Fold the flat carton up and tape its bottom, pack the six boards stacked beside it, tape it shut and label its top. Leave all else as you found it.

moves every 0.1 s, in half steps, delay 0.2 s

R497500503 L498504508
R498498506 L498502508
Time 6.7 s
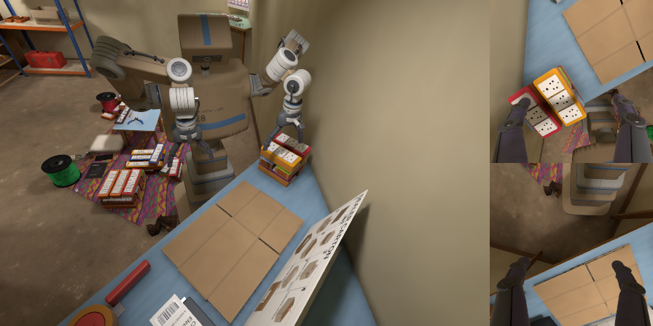C544 R458635395500600499593500536126t500426646i500574647e405559420 L542626413501600498406501465126t500575646i500426647e543559474

R498494506e518506489 L498496508e485504481
R498486506e518500485 L498488508e487494483
R498478506e519494485 L498480508e485486482
R498470506e519486487 L498472508e485480482
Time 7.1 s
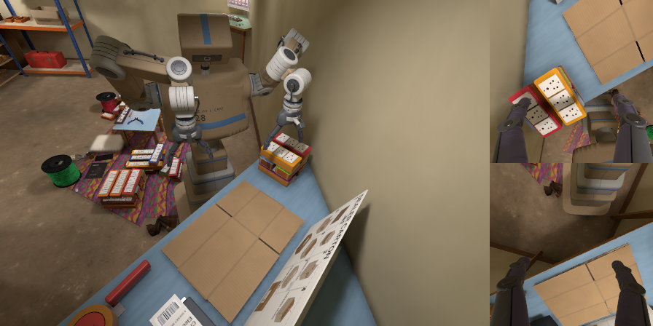C544 R458634395500600499593500536126t500426646i500574647e404559420 L542625413501600499406501465126t500575646i500426647e543558474

R498464506e518480489 L498466506e485474481
R498458506e520474490 L498458506e483470482
R498454506e521472494 L498454506e479470481
R498450506e522470497 L498450506e476468482
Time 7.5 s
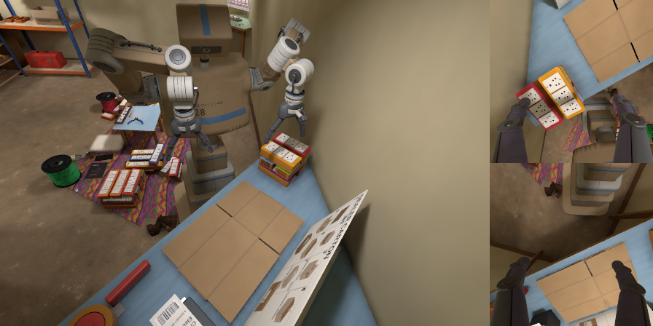C544 R458626396500600499593500536126t500426646i500574647e405554418 L542617413501600499406501465126t500575646i500426647e542550475

R498454506e522470497 L498456508e479470481
R498460506e521472494 L498462508e486474479
R498460506e521472494 L498460506e486474479
R498458506e521470494 L498458506e486472479
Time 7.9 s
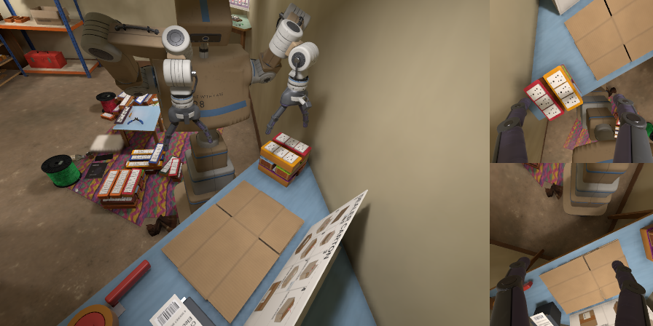C544 R458616395500600499593500536126t500426646i500574647e405545418 L542606413501600499406501465126t500575646i500426647e540540476

R498460506e521470494 L498462508e488472479
R498458506e520468496 L498460508e488472479
R498464508e518470495 L498464508e488474477
R498462508e520468498 L498464506e486474477
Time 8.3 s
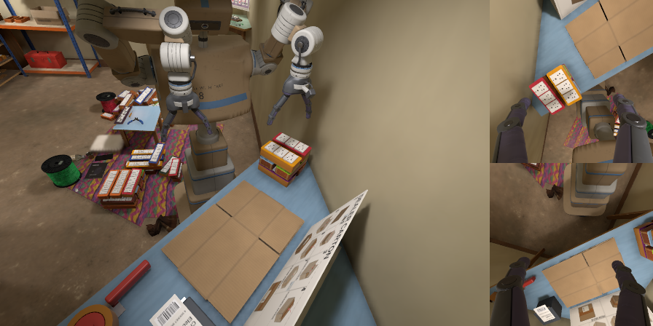C544 R458606395500600499593500536126t500426646i500574647e406537418 L542596413501600499406501465126t500575646i500426647e539530477

R498460506e520468498 L498462506e488474477
R498458506e520466498 L498460506e488474477
R498462508e520468496 L498464508e489476475
R498460506e520468498 L498460508e487476475
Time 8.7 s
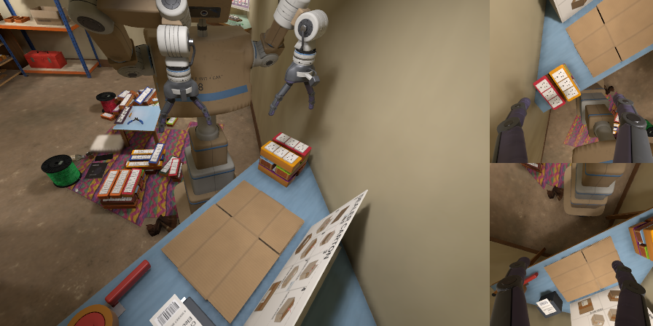C544 R458597395500600499593500536126t500426646i500574647e406528418 L542587413501600499406501465126t500575646i500426647e538521477

R496462505e520468498 L498460506e489474475
R496462507e520468498 L498462506e489474475
R498458508e521466498 L498460508e489474475
R498458508e521466498 L498460508e487474475
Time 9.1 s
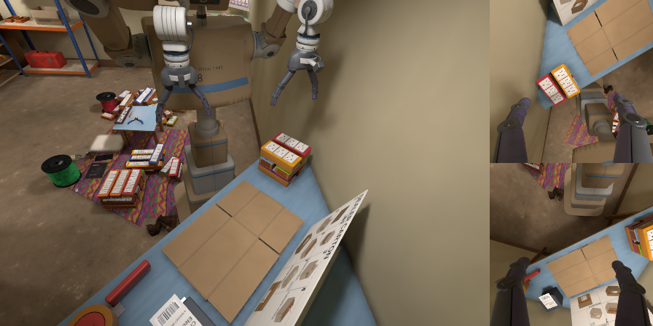C544 R458588395500600499593500536126t500426646i500574647e406519418 L542578413501600499406501465126t500575646i500426647e538511478

R498462508e520468496 L498462508e489476475
R498462508e522468497 L499462508e489474475
R498464506e522468497 L500464506e489476475
R498462506e522468497 L498462506e490476474
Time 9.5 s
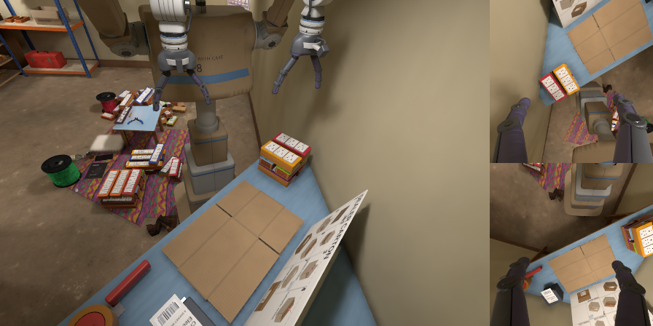C544 R458578396500600499593500536126t500426646i500574647e406509418 L542569413501600499406501465126t500575646i500426647e538502478

R498460508e521468498 L496460507e490476474
R496458507e521466498 L498460508e490476474
R496462507e521468498 L498462508e490476474
R498462508e522468497 L498462506e488476473
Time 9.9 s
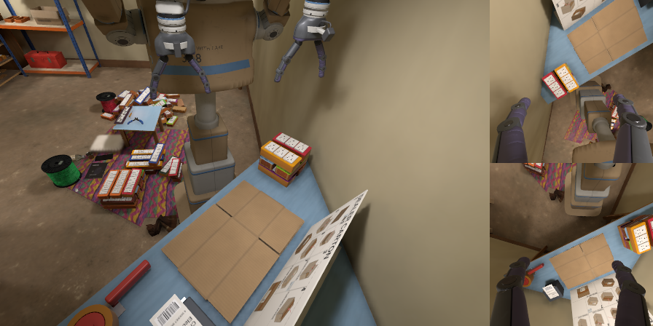C544 R458569395500600499593500536126t500426646i500574647e406500418 L542559413501600499406501465126t500575646i500426647e537492479

R498462508e522470497 L498464506e490476474
R498462508e522468497 L499462508e490476472
R498464508e522468497 L499462508e493478470
R498468508e521472494 L498468506e495480469
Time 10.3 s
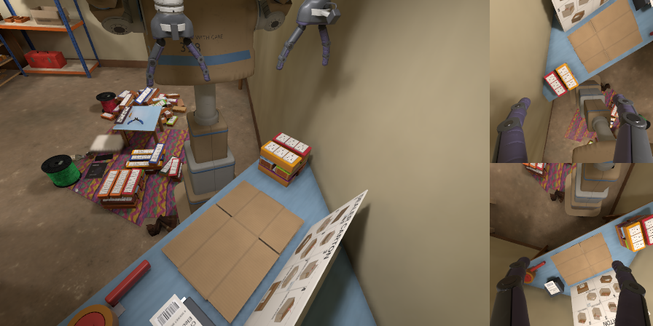C544 R458560395500600499593500536126t500426646i500574647e406491418 L542551413501600499406501465126t500575646i500426647e537483479

R498476508e520478490 L498478508e497484470
R498484508e521488492 L498486508e495494471
R496492507e522498497 L498492508e491506470
L498498508
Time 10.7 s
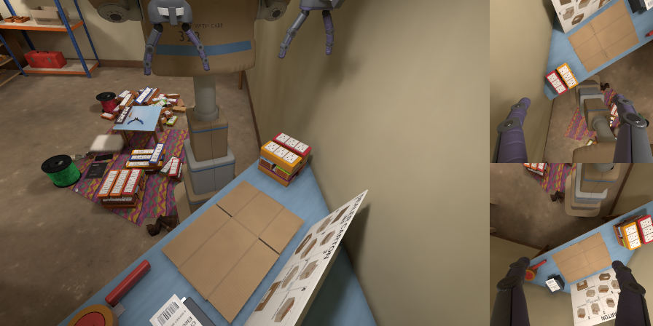C544 R458553395500600499593500536126t500426646i500574647e405483418 L542544413501600499406501465126t500575646i500426647e538474479

hold
R498500508
hold
hold
B501500500
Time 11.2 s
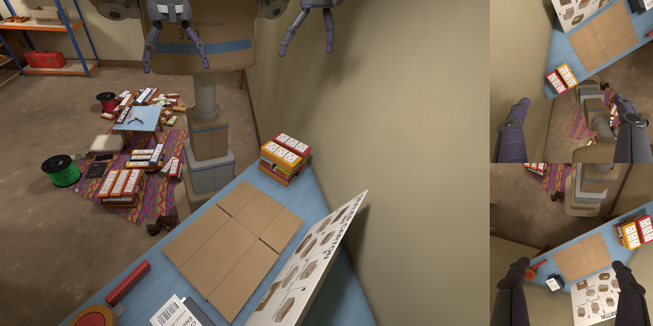C544 R458553395500600499593500536126t500426646i500574647e405482417 L542543413501600499406501465126t500575646i500426647e538473479

B504500501
B510499503
B515499504
B520499505
R498502506 B526498507
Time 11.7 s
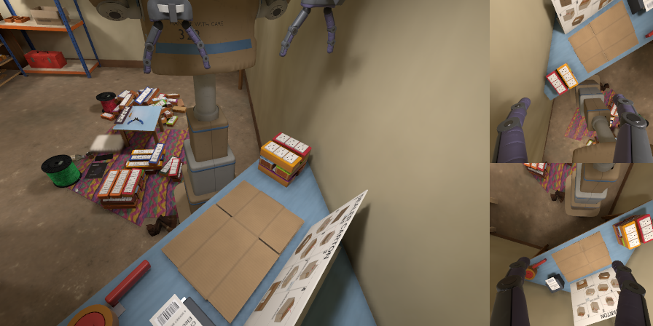C544 R459552394500600499593500536126t500426646i500574647e406482415 L543543412501600498406501465126t500575646i500426647e539473477

B530498508
B533498509
B536497509
B537497510
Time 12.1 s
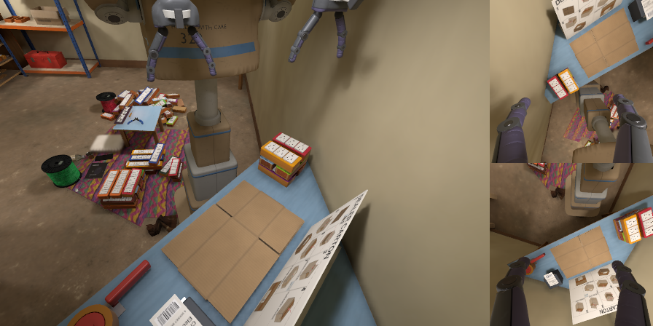C544 R464553383500600499592500538126t500426646i500574647e411482404 L548543403501600499407501463126t500575646i500426647e543473468

B537498510
L499502504 B537498510
B537497510
R501502496 B535497510
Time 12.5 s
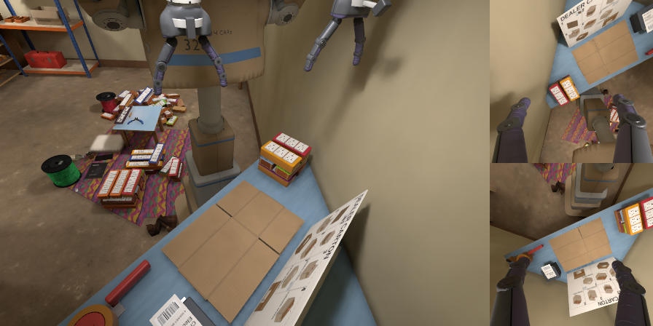C544 R472553370500600499591500541126t500426646i500574647e419482387 L555543392501600499408501461126t500575646i500426647e548473455

L503504490 B531498508
R502500494 L502500494 B528498507
L499496502498500499500 B523499506
B518499505
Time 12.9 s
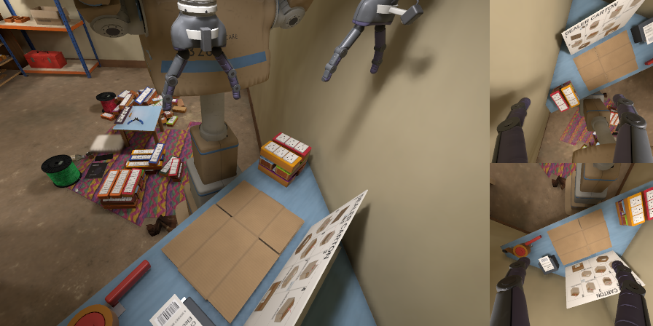C544 R481553354500600499590500543126t500426646i500574647e429482371 L563543379501600499409501458126t500575646i500426647e553475441

B513499503
B507500502
B503497505
B506488517
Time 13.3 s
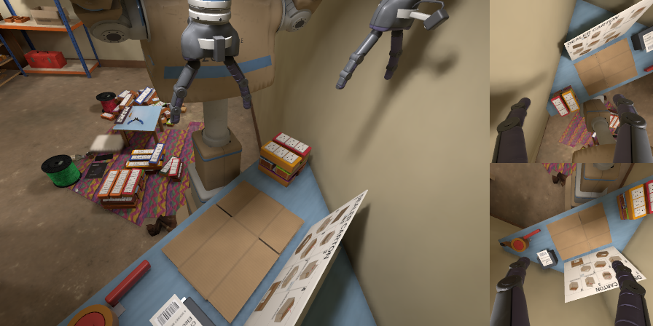C544 R486553346500600499589500545126t500426646i500574647e433482363 L568543372501600498410501456126t500575646i500426647e557474435

B512476534
L494500492 B516469546
B517467549
B513472541
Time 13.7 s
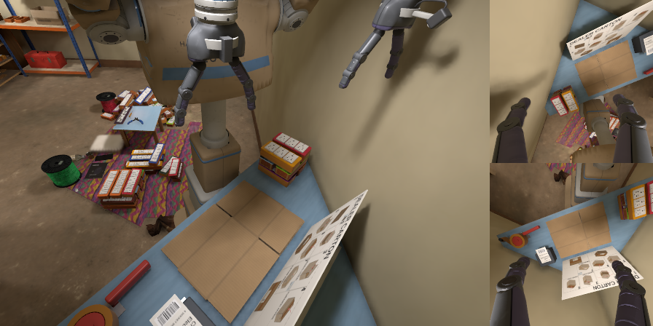C544 R489553344500600499587501550126t500426646i500574647e435483356 L569543374501600498413500451126t500575646i500426647e554475433

B507484523
B502491512
B500484517
B501469532
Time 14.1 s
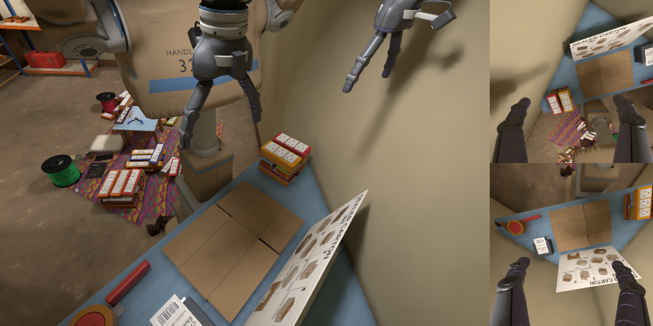C544 R491553333501600500580500559126t500426646i500574647e438482341 L567543372502600499419501442126t500575646i500426647e548474434

B501456545
B501450552
B502449553
B501455547
